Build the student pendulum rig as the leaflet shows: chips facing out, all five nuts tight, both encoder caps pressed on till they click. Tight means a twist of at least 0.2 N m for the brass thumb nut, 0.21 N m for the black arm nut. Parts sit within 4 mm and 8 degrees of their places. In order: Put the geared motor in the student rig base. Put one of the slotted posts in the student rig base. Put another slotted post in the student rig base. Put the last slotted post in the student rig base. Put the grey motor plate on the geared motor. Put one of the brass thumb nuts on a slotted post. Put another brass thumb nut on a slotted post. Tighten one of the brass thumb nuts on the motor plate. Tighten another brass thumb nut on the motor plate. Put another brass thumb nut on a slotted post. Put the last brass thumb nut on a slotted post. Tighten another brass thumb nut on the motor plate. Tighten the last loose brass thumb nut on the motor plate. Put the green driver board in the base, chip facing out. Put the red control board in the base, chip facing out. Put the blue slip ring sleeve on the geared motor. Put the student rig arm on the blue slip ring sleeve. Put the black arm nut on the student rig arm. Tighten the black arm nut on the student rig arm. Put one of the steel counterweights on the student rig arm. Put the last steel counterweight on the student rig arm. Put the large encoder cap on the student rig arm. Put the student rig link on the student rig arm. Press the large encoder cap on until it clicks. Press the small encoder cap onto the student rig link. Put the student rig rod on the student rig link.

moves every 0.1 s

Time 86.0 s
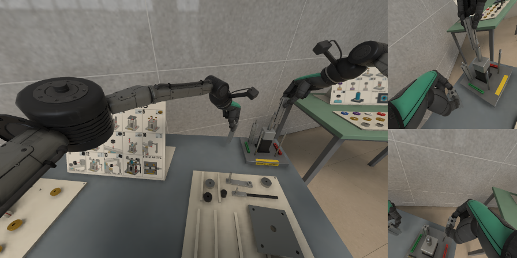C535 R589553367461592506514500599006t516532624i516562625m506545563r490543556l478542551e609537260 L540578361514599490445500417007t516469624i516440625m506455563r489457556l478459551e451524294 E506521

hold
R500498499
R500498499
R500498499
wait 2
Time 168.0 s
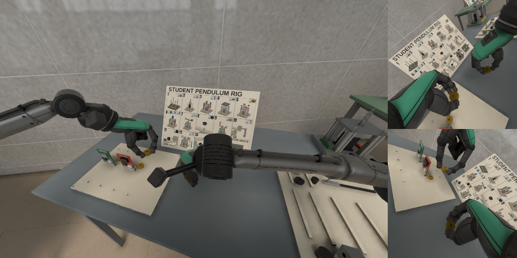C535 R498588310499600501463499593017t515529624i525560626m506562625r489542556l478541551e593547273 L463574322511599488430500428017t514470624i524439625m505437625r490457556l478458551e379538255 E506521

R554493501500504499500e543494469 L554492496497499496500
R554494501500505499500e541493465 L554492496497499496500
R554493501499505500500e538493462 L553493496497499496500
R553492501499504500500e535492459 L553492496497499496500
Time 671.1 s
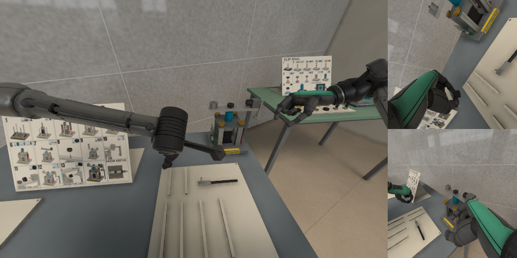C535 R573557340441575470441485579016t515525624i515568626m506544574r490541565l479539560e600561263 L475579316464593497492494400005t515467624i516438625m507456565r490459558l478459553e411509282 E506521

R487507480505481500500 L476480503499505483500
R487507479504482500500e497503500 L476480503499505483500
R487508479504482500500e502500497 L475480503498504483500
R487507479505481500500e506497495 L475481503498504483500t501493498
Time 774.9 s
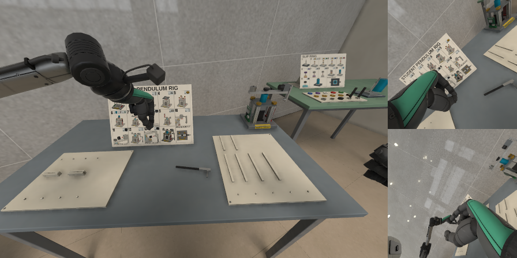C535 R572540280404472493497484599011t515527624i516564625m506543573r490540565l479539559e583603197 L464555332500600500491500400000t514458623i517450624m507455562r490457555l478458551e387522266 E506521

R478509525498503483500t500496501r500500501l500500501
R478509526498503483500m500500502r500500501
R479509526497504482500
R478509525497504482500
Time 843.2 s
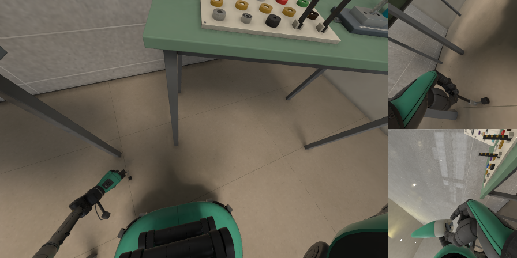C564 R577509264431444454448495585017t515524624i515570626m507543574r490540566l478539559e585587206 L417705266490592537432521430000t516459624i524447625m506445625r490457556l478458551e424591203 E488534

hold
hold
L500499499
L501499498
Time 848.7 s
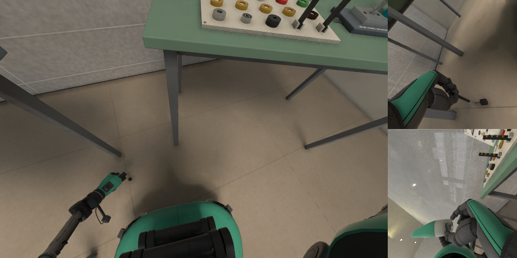C564 R577509264431444454448495585017t515524624i515570626m507543574r490540566l478539559e585587206 L419704262490592537432521430000t516459624i524447625m506445625r490457556l478458551e425591196 E488534

hold
hold
L500499499
hold
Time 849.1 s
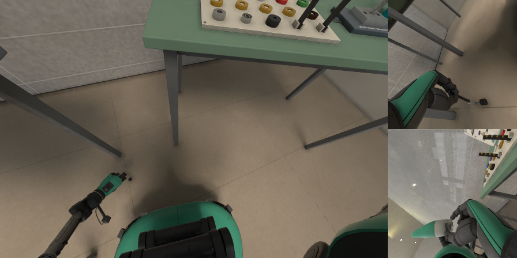C564 R577509264431444454448495585017t515524624i515570626m507543574r490540566l478539559e585587206 L419704262490592537432521430000t516459624i524447625m506445625r490457556l478458551e425591196 E488534

hold
hold
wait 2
L501499500
hold
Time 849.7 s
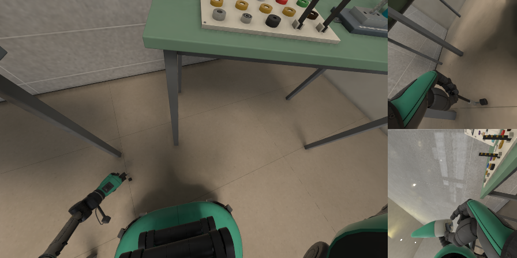C564 R577509264431444454448495585017t515524624i515570626m507543574r490540566l478539559e585587206 L419704262490592537432521430000t516459624i524447625m506445625r490457556l478458551e425591196 E488534

L500499499
L500499499
L501499499
L501499498
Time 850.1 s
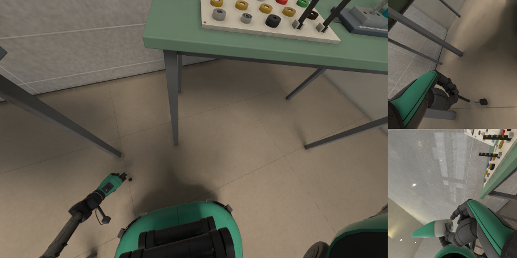C564 R577509264431444454448495585017t515524624i515570626m507543574r490540566l478539559e585587206 L419704262490592537432521430000t516459624i524447625m506445625r490457556l478458551e425591195 E488534

hold
L501500498
L501500498
L501500498
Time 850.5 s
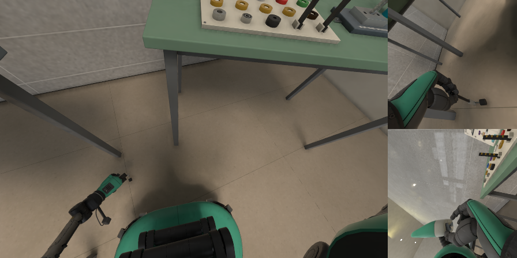C564 R577509264431444454448495585017t515524624i515570626m507543574r490540566l478539559e585587206 L420704261490592537432521430000t516459624i524447625m506445625r490457556l478458551e425591194 E488534

L501500499
L501500499
L501500498
hold
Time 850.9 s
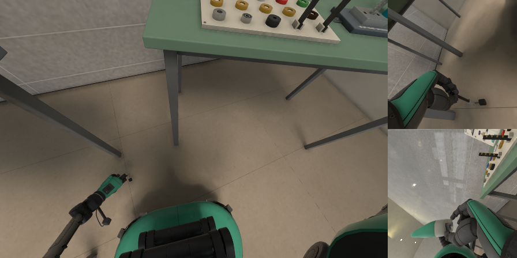C564 R577509264431444454448495585017t515524624i515570626m507543574r490540566l478539559e585587206 L420704260490592537432521430000t516459624i524447625m506445625r490457556l478458551e425591194 E488534

hold
hold
L501499501
L501499502499500499500
L501498503498500499500
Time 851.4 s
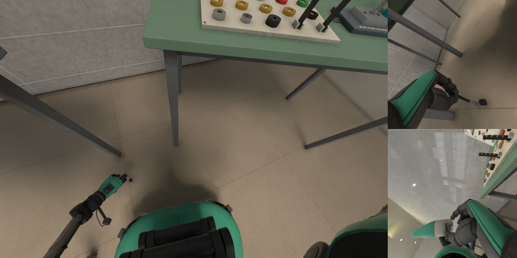C564 R577509264431444454448495585017t515524624i515570626m507543574r490540566l478539559e585587206 L420704260491593537432521430000t516459624i524447625m506445625r490457556l478458551e425591194 E488534

L502497504497500498500
L504497505497501498500
L504496506496500498500
L505496507496500497500
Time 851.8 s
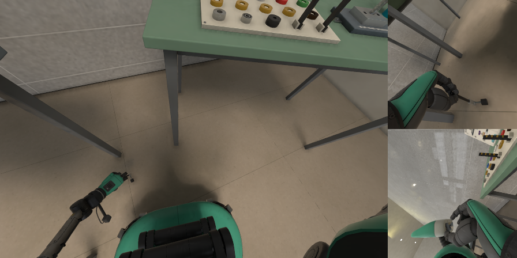C564 R577509264431444454448495585017t515524624i515570626m507543574r490540566l478539559e585587206 L422703262493594532432519429000t516459624i524447625m506445625r490457556l478458551e423590194 E488534

L506496506496500497500
L506496506496500497500
L508497506496500498500
L507497506496500498500
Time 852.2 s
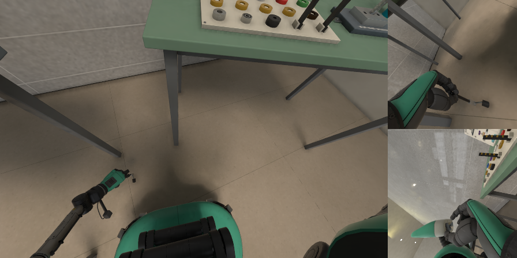C564 R577509264431444454448495585017t515524624i515570626m507543574r490540566l478539559e585587206 L425702265497596527433518428000t516459624i524447625m506445625r490457556l478458551e420589194 E488534

L507497506496500497500
L507496506496500497500
L508496507495500497500
L508497506495500498500
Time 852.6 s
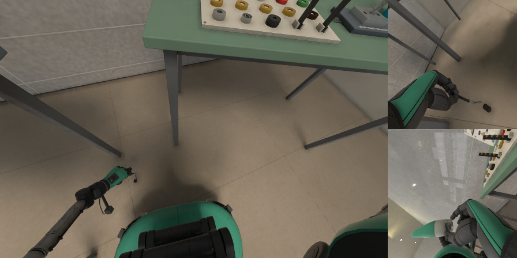C564 R577509264431444454448495585017t515524624i515570626m507543574r490540566l478539559e585587206 L428701267501598520434515427000t516459624i524447625m506445625r490457556l478458551e417588196 E488534

L509498506496500497500
L508498506496500497500
L508497507496500497500
L509497507496501498500
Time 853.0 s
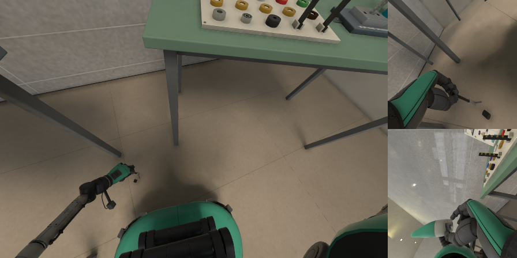C564 R577509264431444454448495585017t515524624i515570626m507543574r490540566l478539559e585587206 L431700270504599514434514426000t516459624i524447625m506445625r490457556l478458551e415587199 E488534

L510498506496501498500
L509497506496500497500
L509498506495500497500
L509498507495500498500
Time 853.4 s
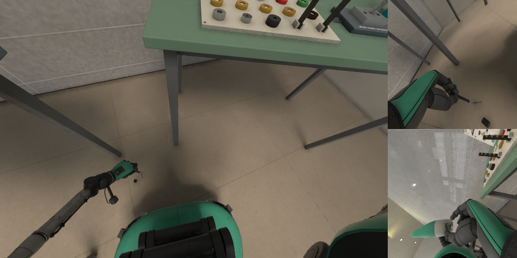C564 R577509264431444454448495585017t515524624i515570626m507543574r490540566l478539559e585587206 L436699272508599508434511426000t516459624i524447625m506445625r490457556l478458551e414587203 E488534

L509498506496500498500
L508498505497500498500
L507498505497500498500
L506499503
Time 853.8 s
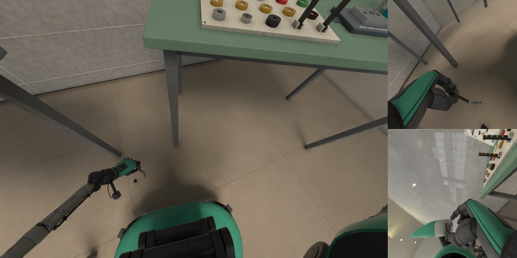C564 R577509264431444454448495585017t515524624i515570626m507543574r490540566l478539559e585587206 L439699274511599502434509425000t516459624i524447625m506445625r490457556l478458551e414586207 E488534

L504499502498500499500
L502500501499500499500
hold
hold
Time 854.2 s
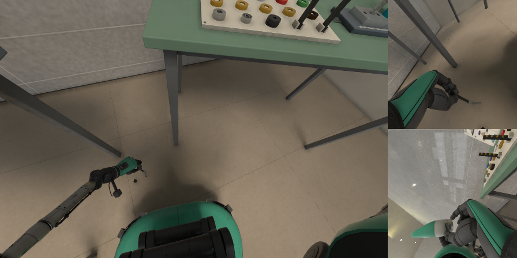C564 R577509264431444454448495585017t515524624i515570626m507543574r490540566l478539559e585587206 L440699275512599501435509425000t516459624i524447625m506445625r490457556l478458551e414586209 E488534

hold
L500499500e504502496
Le509505493
Le512506492
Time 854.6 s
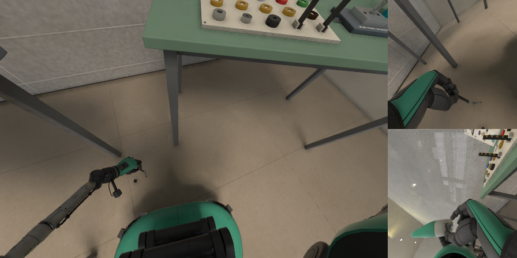C564 R577509264431444454448495585017t515524624i515570626m507543574r490540566l478539559e585587206 L440698275512599501435509425000t516459624i524447625m506445625r490457556l478458551e416587207 E488534

Le513507492
Le515507493
L500500499e516506494
Le517506495
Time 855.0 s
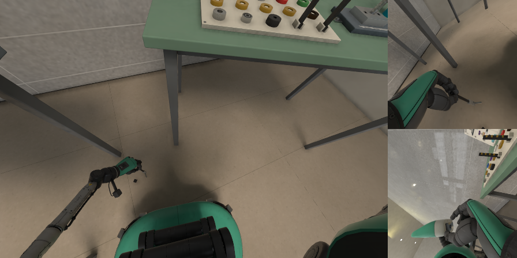C564 R577509264431444454448495585017t515524624i515570626m507543574r490540566l478539559e585587206 L440698275512599501435509425000t516459624i524447625m506445625r490457556l478458551e422590204 E488534

Le516506496
hold
hold
hold
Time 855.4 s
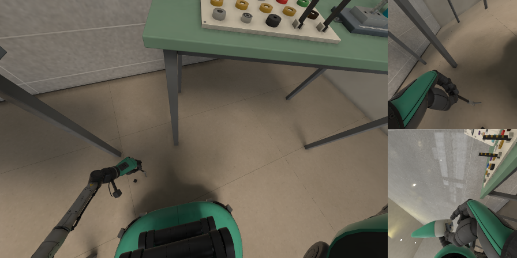C564 R577509264431444454448495585017t515524624i515570626m507543574r490540566l478539559e585587206 L440698274512599501435509425000t516459624i524447625m506445625r490457556l478458551e426592203 E488534

B502500500
B507500500
B516499500
B525499500
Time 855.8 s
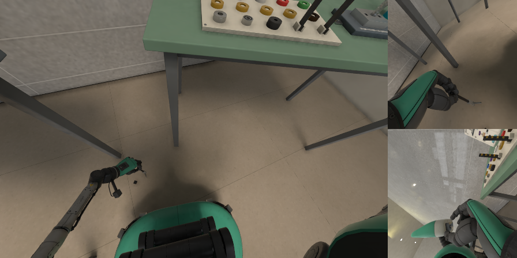C564 R577509264431444454448495585017t515524624i515570626m507543574r490540566l478539559e585587206 L440698275512599501435509425000t516459624i524447625m506445625r490457556l478458551e426592204 E488534

B530498500
B529498500
B524499500
B516500500
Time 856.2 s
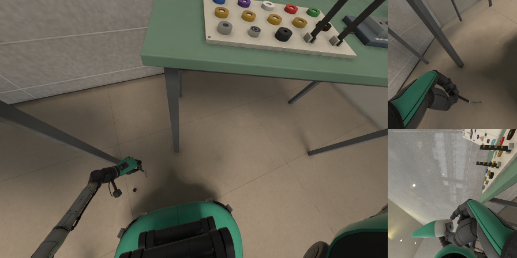C565 R577509264431444454448495585017t515524624i515570626m507543574r490540566l478539559e585587205 L440698274512599501435509425000t516459624i524447625m506445625r490457556l478458551e426591203 E488534

hold
hold
hold
hold
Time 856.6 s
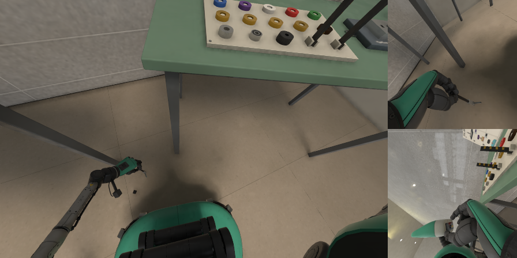C564 R577509264431444454448495585017t515524624i515570626m507543574r490540566l478539559e585587206 L440698275512599501435509425000t516459624i524447625m506445625r490457556l478458551e426592203 E488534

hold
hold
hold
L499499497501503500500
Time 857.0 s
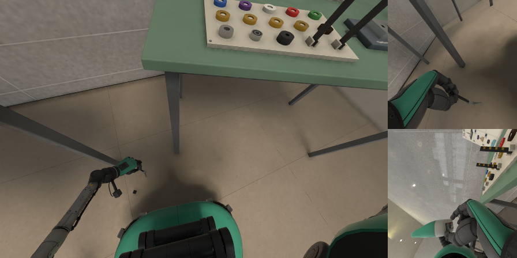C564 R577509264431444454448495585017t515524624i515570626m507543574r490540566l478539559e585587206 L440698275512599501435509425000t516459624i524447625m506445625r490457556l478458551e426592203 E488534

L498499494502507501500
L496499492503509501500
L496499492503509501500
L496499492503509501500
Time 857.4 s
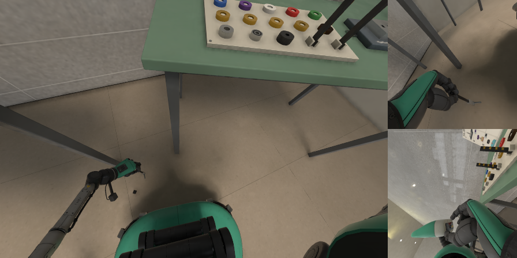C564 R577509264431444454448495585017t515524624i515570626m507543574r490540566l478539559e585587206 L439698272511599503426510433000t516459624i524447625m506445625r490457556l478458551e425591202 E488534

L497499493503509501500
L497499492502509500500
L497498492502509501500
L497498493503510501500
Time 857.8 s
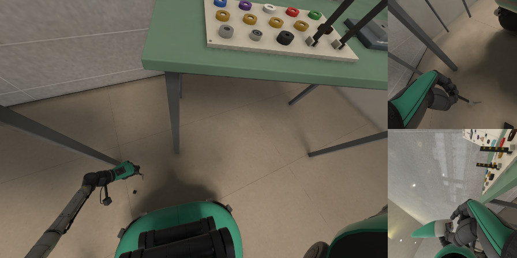C564 R577509264431444454448495585017t515524624i515570626m507543574r490540566l478539559e585587206 L438698269510599506418512444000t516459624i524447625m506445625r490457556l478458551e423591202 E488534

L497499492503510501500
L497499492502509501500
L497499492502509501500
L497499493503509500500
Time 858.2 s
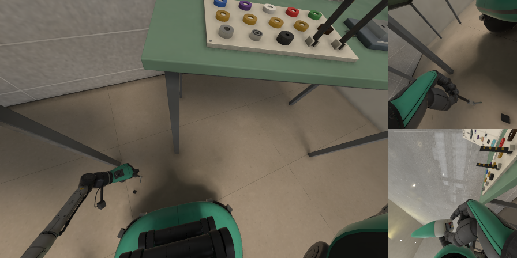C564 R577509264431444454448495585017t515524624i515570626m507543574r490540566l478539559e585587206 L436697265510599508411512456000t516459624i524447625m506445625r490457556l478458551e421590202 E488534

L496499493503509500500
L496498493503509501500
L497498492503509501500
L497499492502509501500
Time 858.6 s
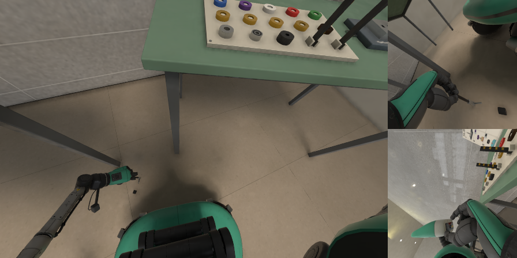C564 R577509264431444454448495585017t515524624i515570626m507543574r490540566l478539559e585587206 L435697262510599512406513469000t516459624i524447625m506445625r490457556l478458551e420589201 E488534

L497499492502509501500
L496499492503509501500
L497499491503509501500
L497500491503509501500
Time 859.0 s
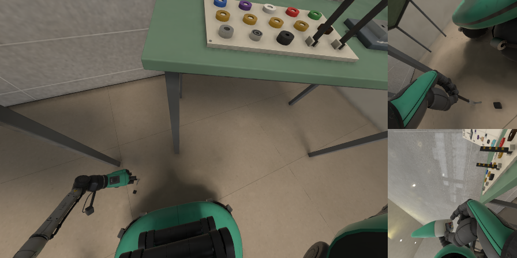C564 R577509264431444454448495585017t515524624i515570626m507543574r490540566l478539559e585587206 L434697259511598514402513483000t516459624i524447625m506445625r490457556l478458551e418589201 E488534

L496503489504508500500
L495508485506506499500
L495512483507503499500
L496513484506501499500
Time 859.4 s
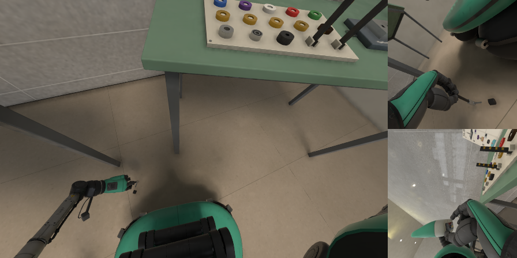C564 R577509264431444454448495585017t515524624i515570626m507543574r490540566l478539559e585587206 L432700253513597521401514492000t516459624i524447625m506445625r490457556l478458551e419589201 E488534

L497511487505500499500
L498506493
hold
hold
